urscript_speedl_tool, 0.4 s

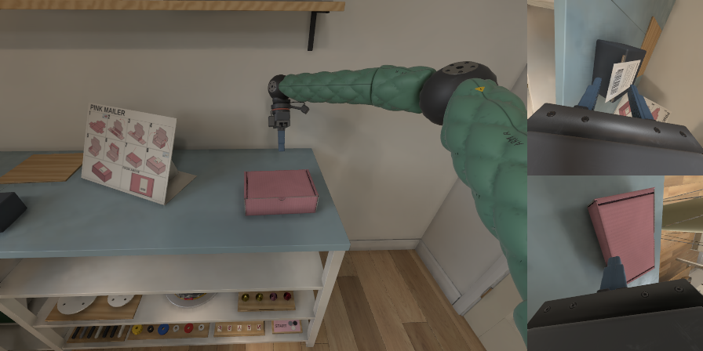R 67 407 741, 3 88 -47, 6 -47 -88, 0. L -849 473 439, -9 58 81, -7 -82 57, 48. Base. Head -2 35. Camera 561, 0 58 81, 100 0 0

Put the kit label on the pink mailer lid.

speedl(in_tool([0.000, 0.002, 0.000, 0.00, 0.00, 0.00]), a=5) # right
rq_move(255) # right
speedl(in_tool([-0.001, 0.002, 0.005, -0.01, -0.01, 0.00]), a=5) # left
rq_move(255) # left
set_base([0.000, 0.000, 0.000])
set_head([0.00, 0.00])
